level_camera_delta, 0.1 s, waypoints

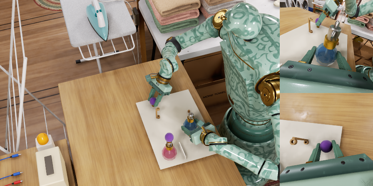R -24 1438 1213, -39 88 -29, -60 0 80, 36. L 143 1441 1063, -47 38 80, 86 0 51, 65. Camera 1479, -5 75 66, 100 6 0

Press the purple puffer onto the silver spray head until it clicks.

R500500500501501500494 L500500500501499501490
